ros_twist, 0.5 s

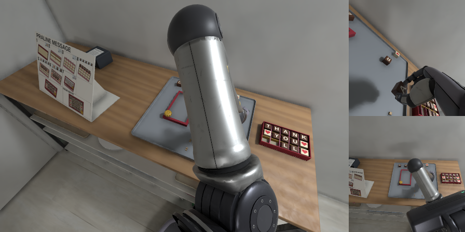R 208 -524 880, 1 -16 -99, 1 -99 16, 14, tips 12 21 105, 13 57 105, 6 37 57, -9 35 51. Base. Head -46 52. Camera 103 -56 1426, 43 -44 -78, -72 -70 0

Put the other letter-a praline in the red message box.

twist: {linear: {x: -0.171, y: -0.065, z: 0.001}, angular: {x: -0.05, y: 0.03, z: -1.25}}
gripper: {position: 0.000}
thumb: {thumb_x: 0.000, thumb_y: 0.000, thumb_z: 0.000}
index: {index_x: 0.000, index_y: 0.000, index_z: 0.000}
middle: {middle_x: 0.000, middle_y: 0.000, middle_z: 0.000}
ring: {ring_x: 0.000, ring_y: 0.000, ring_z: 0.000}
cmd_vel: {linear: {x: 0.000, y: 0.000}, angular: {z: 0.000}}
head: {pan: 0.00, tilt: 0.00}
